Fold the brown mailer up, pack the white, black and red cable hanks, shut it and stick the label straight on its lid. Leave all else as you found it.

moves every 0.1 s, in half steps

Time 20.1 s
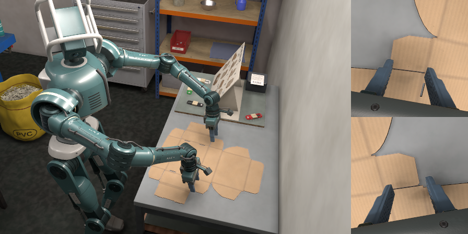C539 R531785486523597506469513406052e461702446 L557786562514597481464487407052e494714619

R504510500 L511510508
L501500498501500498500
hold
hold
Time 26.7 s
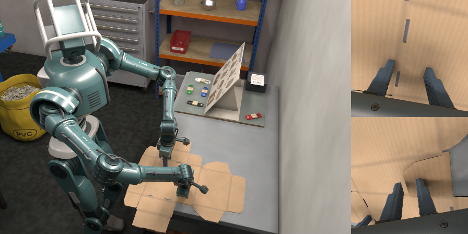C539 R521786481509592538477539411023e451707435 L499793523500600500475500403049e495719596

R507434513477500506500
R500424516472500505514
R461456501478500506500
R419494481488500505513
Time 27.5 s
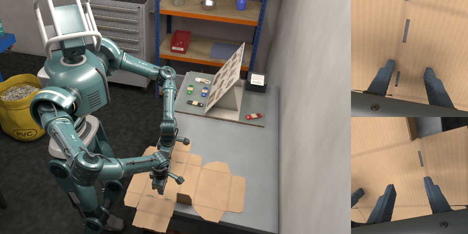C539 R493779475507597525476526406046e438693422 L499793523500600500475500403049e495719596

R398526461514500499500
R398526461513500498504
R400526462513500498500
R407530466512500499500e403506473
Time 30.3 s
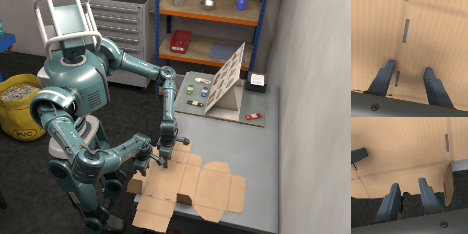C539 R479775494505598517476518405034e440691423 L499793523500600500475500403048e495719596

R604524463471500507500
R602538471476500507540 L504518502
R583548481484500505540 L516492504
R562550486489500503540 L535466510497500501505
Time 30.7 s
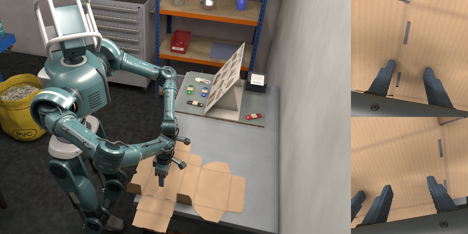C539 R498782488500600502475502403060e453693435 L501791524500600500475500403047e495719596

R541550491493498501540 L566464517495500502500e508472523
R526546494496498500539 L587482524493500501506e506480519
R514542496498500499500 L599498526493500501500e501492514
R505534498 L601502527493500501504e502498505
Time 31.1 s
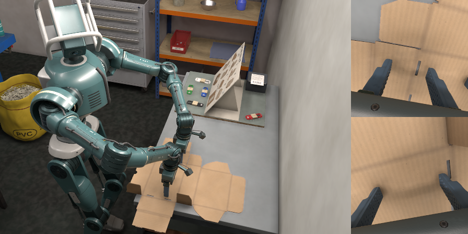C539 R503791487500600499476499403096e457698441 L519788529499600496475496403060e496715600

R500526500 L599502526493500501500e501498498
R501528503 L593502525495500502500e501496489
R500528504 L564504516e499498488
L527502505498500499500
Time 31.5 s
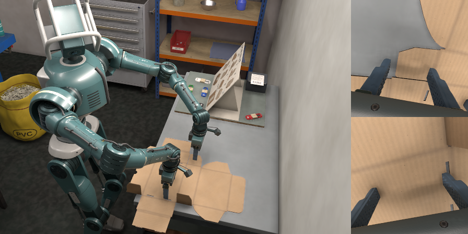C539 R503791486501600500476500403102e457699440 L534788533497600493475492403060e496714598

hold
hold
L504504500
hold
R500532504 L501510498
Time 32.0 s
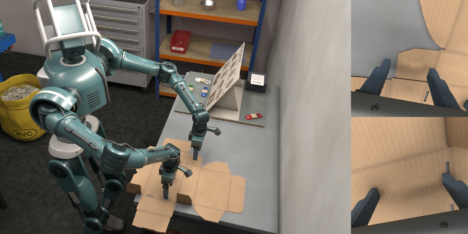C539 R503791486501600500476500403102e457699440 L534788533498600492475492403060e496714599

R502536505 L496520498499498502500
L495528497
R502538505 L496530498502496501500
L495524493
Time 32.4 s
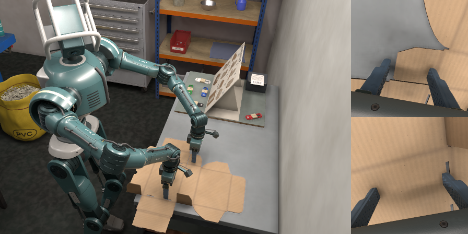C539 R503791486501600500476500403102e457699440 L532793533498600493477493403060e495716598

L496512482
L500502479
L502496488
L503486490
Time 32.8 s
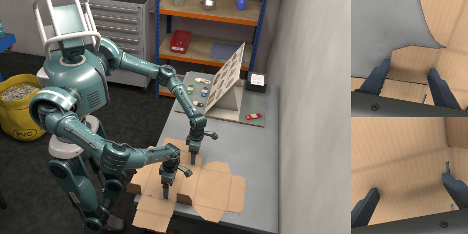C539 R503791486500600500476500403102e457699440 L531792531499600494478494403061e495717596

L504478488500500500500
L502474488504500500500
L502474483507502499500
L504486493503502499500
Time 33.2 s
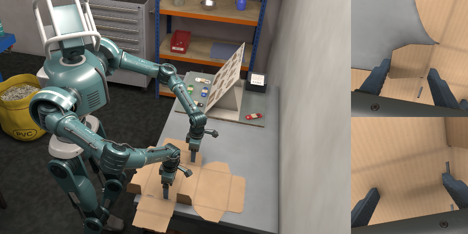C539 R503791486501600500476500403102e457699440 L531787530499600498477498403062e496714594

L509506514493502501500
L512526525484500505500
L510538519478500506500
L505532498477500506500
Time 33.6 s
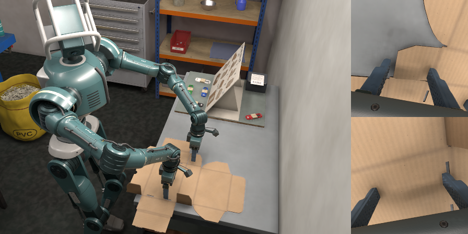C539 R503791486501600500476500403102e457699440 L532791533497599487477486404060e495717601

L501514482477500506500
L499492477476500507500
L500474479473500508500e498498529
L500462479471502507497
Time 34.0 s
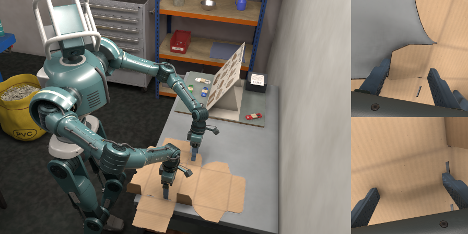C539 R503791486500600500476500403102e457699440 L531788531493595470479469407062e494719606

L497456476474502506500
L494460465481502506491
L492462452489500503500
L490474438496500503488
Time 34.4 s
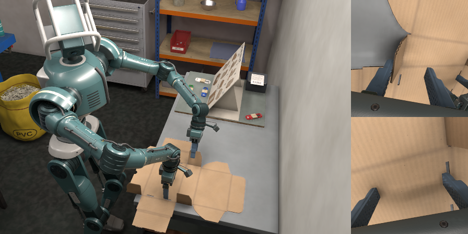C539 R503791486501600500476500403102e457699440 L529779522491591459479458412047e494718608

L490494431
L491518436499500502487
L494542449
L498552462500500500491
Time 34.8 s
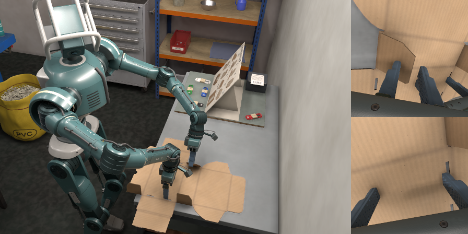C539 R503791486501600500476500403102e457699441 L526783510490591459479458412025e494720597

L500552475
L503540486
L504532493
L505522498
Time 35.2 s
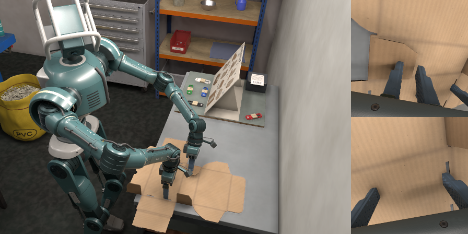C539 R503791486501600500476500403102e457699441 L526790508491591459479458412021e492723592

hold
hold
L504488500507500499500e509478496
L504462497517500498507
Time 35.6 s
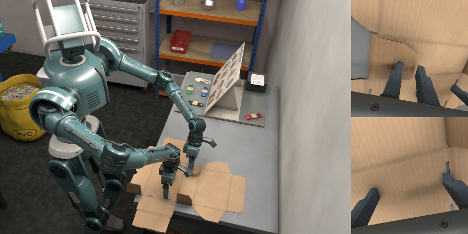C539 R503791486500600500476500403102e457699440 L526787508491592462479461410022e493722592

L502434488525500495500
L493428483528500495516
L468458512521500495500
L444498549513500498509
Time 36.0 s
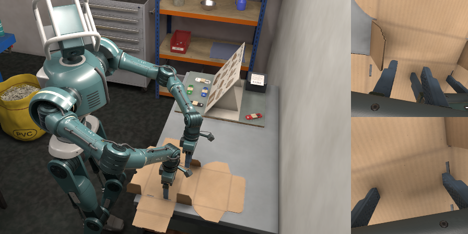C539 R503791486501600500476500403102e457699441 L520776508495597477477477405043e496712588

L432522572e505504587
L428524570e499506590
L428524570495500504500e492510595
L430526571490500506500e484516598
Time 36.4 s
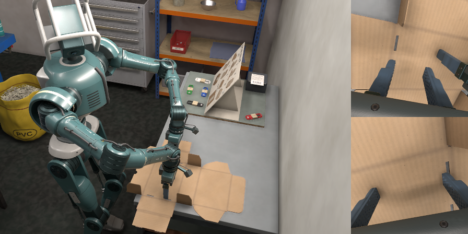C539 R503791486501600500476500403102e457699441 L505779523495597476478476406046e496713606

L432526572490500506500
L432526570490500506503
L433524569488500505500
L433524569489500503500
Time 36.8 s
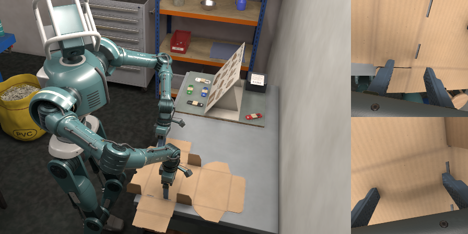C539 R503791486501600500476500403102e457699441 L490784537493595468478468408049e490717626

L434526567491500504500
L440530561491500504500
L463542539e470508543
L485548515496500503500
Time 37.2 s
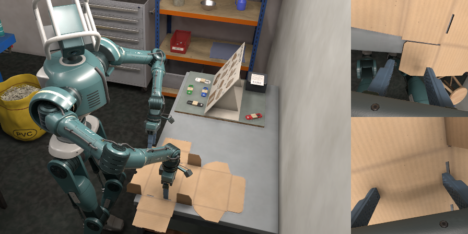C539 R503791486501600500476500403102e457699440 L479791548492593463479463410049e481719640

L496532486494500503500
L497506469491500504500
L499480472494500503500
L502466483
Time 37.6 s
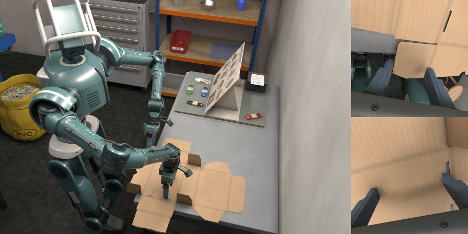C539 R503791486500600500476500403102e457699440 L478790544491591460480459411050e481721639

L505454478
L510452465497502501497
L517454448
L518458433499500502491
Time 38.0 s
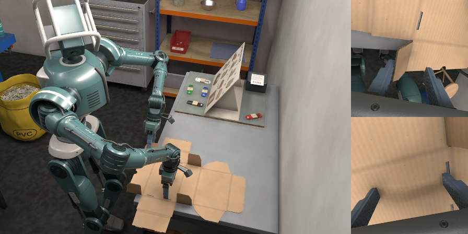C539 R503791486501600500476500403102e457699441 L479780536490591459479458412043e485719635

L508478427500500500500e535498430
L497502430500500500490
L493530442
L495548454499500502492
